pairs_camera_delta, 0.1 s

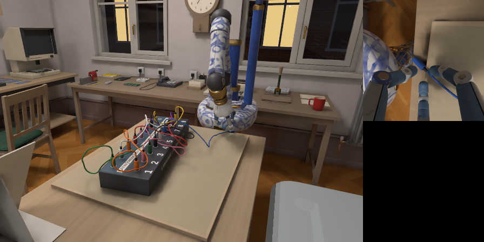R 221 24 1132, 33 73 60, -68 62 -39, 25, tips 0 -21 147, 18 10 147, -18 10 147. Base. Camera 478, 1 -93 -36

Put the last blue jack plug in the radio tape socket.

position x=+4 y=+0 z=+5 rotation rx=-0.1 ry=+0.0 rz=+0.0 grip=-1 thumb thumb_x=+0 thumb_y=+0 thumb_z=+0 index index_x=+0 index_y=+0 index_z=+1 middle middle_x=+0 middle_y=+0 middle_z=+0
